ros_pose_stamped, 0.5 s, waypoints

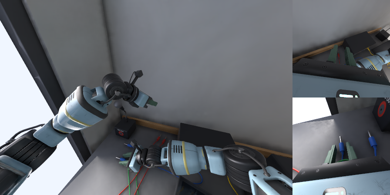R 511 128 795, 23 80 -56, 96 -28 1, 31. L 599 -30 1117, 47 -66 -58, -82 -58 0, 24. Base. Camera 195 0 1361, 88 0 -48, 0 -100 0
right_pose: {position: {x: 0.5112, y: 0.1279, z: 0.7953}, orientation: {x: -0.703, y: -0.533, z: -0.379, w: 0.280}}
right_gripper: {position: 0.0313}
left_pose: {position: {x: 0.5990, y: -0.0301, z: 1.1167}, orientation: {x: 0.790, y: -0.409, z: 0.406, w: 0.209}}
left_gripper: {position: 0.0240}
base: {forward: 0.0000, left: 0.0000, turn_left: 0.000}

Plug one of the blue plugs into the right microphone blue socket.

right_pose: {position: {x: 0.5113, y: 0.1280, z: 0.7902}, orientation: {x: -0.703, y: -0.532, z: -0.379, w: 0.280}}
right_gripper: {position: 0.0011}
left_pose: {position: {x: 0.5991, y: -0.0305, z: 1.1166}, orientation: {x: 0.790, y: -0.409, z: 0.406, w: 0.209}}
